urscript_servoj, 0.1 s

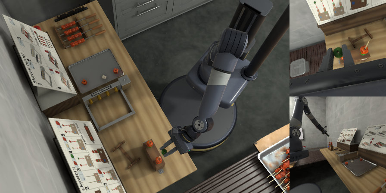R joints -19 28 98 114 -33 94, 588 66 262, 68 -29 -68, -40 -92 0, 23. Torso joints 525. Base. Camera 904 178 1621, -31 -23 -92, -62 78 2
servoj([-0.3333, 0.4891, 1.7133, 1.9949, -0.5777, 1.6356])
rq_move(201)
set_torso([0.525])
set_base([0.000, 0.000, 0.0000])

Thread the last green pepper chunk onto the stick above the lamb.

servoj([-0.3045, 0.5304, 1.6703, 1.9919, -0.5566, 1.6171])
rq_move(215)
